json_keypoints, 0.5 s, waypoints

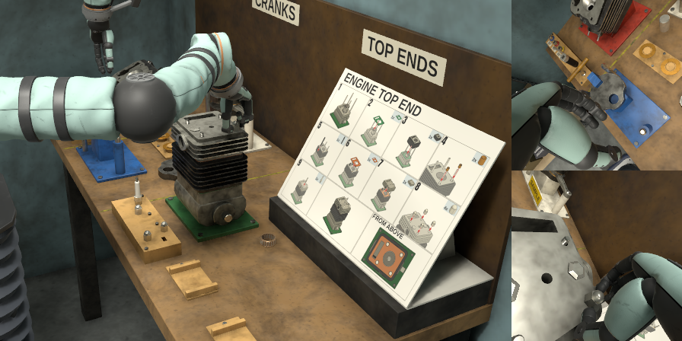R 616 -111 990, -1 -1 -100, 88 47 -1, 12, tips 14 22 91, 14 57 92, 6 37 62. L 455 230 1047, -1 -42 -91, 0 -91 42, 32, tips 13 -16 105, 20 -61 105, 5 -62 105. Base. Camera 96 -1165 1477, 42 79 -44, 89 -46 2
{"right": {"points": [616.7, -109.4, 1110.4, 601.5, -118.2, 990.6, 630.1, -103.1, 990.2], "thumb": [14.3, 21.9, 90.5], "index": [14.2, 57.0, 91.6], "middle": [5.5, 36.6, 62.1]}, "left": {"points": [456.5, 280.2, 1155.9, 455.1, 205.8, 1058.1, 455.2, 253.4, 1036.0], "thumb": [12.8, -16.4, 104.9], "index": [20.3, -61.2, 105.4], "middle": [5.1, -61.8, 105.3]}, "base": [0.0, 0.0, 0.000]}

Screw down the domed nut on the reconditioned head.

{"right": {"points": [618.1, -108.0, 1110.6, 616.7, -121.0, 990.7, 619.8, -96.0, 990.6], "thumb": [14.3, 26.9, 90.5], "index": [14.3, 51.1, 91.6], "middle": [5.5, 36.6, 61.5]}, "left": {"points": [456.6, 280.2, 1155.7, 455.3, 205.8, 1058.0, 455.4, 253.5, 1035.8], "thumb": [12.4, -16.1, 104.9], "index": [20.5, -61.4, 105.8], "middle": [5.0, -62.1, 105.2]}, "base": [0.0, -0.1, 0.000]}
